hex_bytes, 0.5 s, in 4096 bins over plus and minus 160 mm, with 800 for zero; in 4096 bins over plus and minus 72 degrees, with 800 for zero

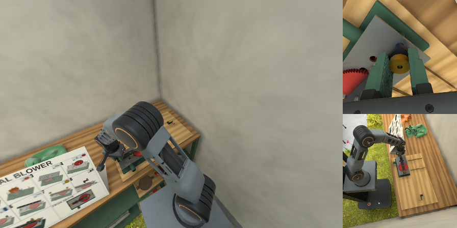R -304 629 318, 0 100 1, -100 0 4, 24. Base. Camera 737, 0 67 74, 100 0 0

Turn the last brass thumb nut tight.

8018028048087FF950A03800800800
